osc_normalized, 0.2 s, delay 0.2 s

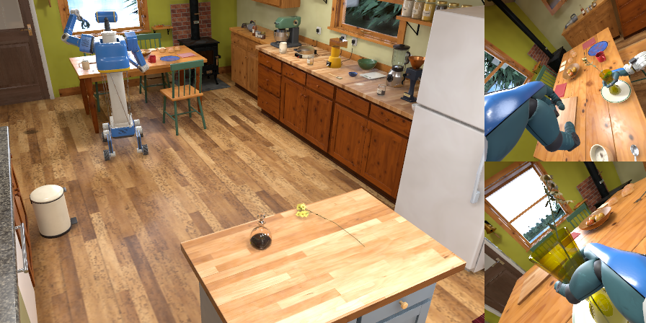R 631 -66 -24, 52 83 -21, 83 -55 -10, 3, tips 17 34 121, 21 57 123, 5 46 120. L 597 219 308, 0 0 -100, -70 71 0, 18, tips 17 -24 106, 17 -70 108, 7 -44 74. Base. Camera -4618 97 1276, 84 -27 -47, -31 -95 0

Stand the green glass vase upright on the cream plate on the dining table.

[0.000, 0.000, 0.000, 0.000, 0.000, 0.000, 0.61, -0.002, -0.064, 0.007, 0.000, 0.067, 0.006, 0.000, 0.090, 0.012, 0.002, 0.000, -0.001, 0.000, 0.000, 0.000, 0.63, 0.000, 0.000, 0.000, 0.000, 0.000, 0.000, 0.000, 0.000, 0.000, 0.000, 0.000, 0.000]
